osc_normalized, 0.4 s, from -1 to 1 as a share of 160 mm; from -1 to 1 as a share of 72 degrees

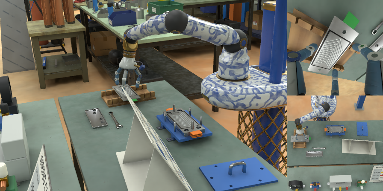R 521 -247 83, 17 0 -99, 99 1 17, 101, tips 0 -59 146, 51 29 147, -51 29 147. Base. Camera 978 1385 703, -29 -88 -37, -94 34 -5

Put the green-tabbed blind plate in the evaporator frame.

[0.054, 0.025, -0.054, -0.003, 0.094, 0.001, -0.97, 0.000, -0.078, 0.000, 0.064, 0.039, -0.004, -0.064, 0.038, -0.006, 0.000, 0.000, 0.000]
